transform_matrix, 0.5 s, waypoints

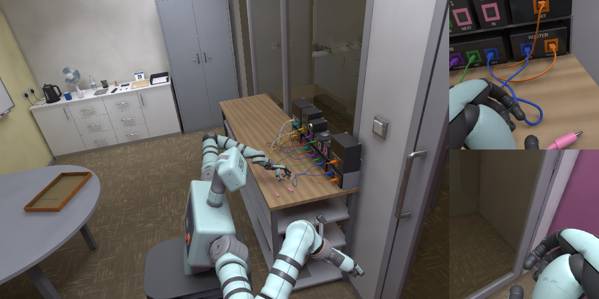R 471 -404 242, 46 24 -85, 47 -88 0, 12, tips 14 22 91, 14 57 92, 6 36 62. L 534 315 49, 19 -54 -82, -94 -34 0, 12, tips 14 -22 90, 14 -57 92, 5 -36 62. Base. Camera 105 -911 1013, 8 87 -49, 98 -17 -13
right matrix: 0.750 0.474 0.461 0.471 0.406 -0.880 0.245 -0.404 0.522 0.004 -0.853 0.242; gripper: 0.012; thumb: 0.014 0.022 0.091; index: 0.014 0.057 0.092; middle: 0.006 0.036 0.062
left matrix: 0.281 -0.940 0.195 0.534 -0.765 -0.342 -0.545 0.315 0.579 0.004 -0.815 0.049; gripper: 0.012; thumb: 0.014 -0.022 0.090; index: 0.014 -0.057 0.092; middle: 0.005 -0.036 0.062
base: 0.000 0.000 0.000

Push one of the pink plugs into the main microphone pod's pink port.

right matrix: 0.751 0.470 0.464 0.471 0.405 -0.883 0.238 -0.403 0.521 0.009 -0.853 0.243; gripper: 0.014; index: 0.014 0.057 0.091; middle: 0.006 0.036 0.061
left matrix: 0.281 -0.940 0.194 0.534 -0.764 -0.342 -0.547 0.315 0.581 0.005 -0.814 0.049
base: 0.000 -0.014 0.000
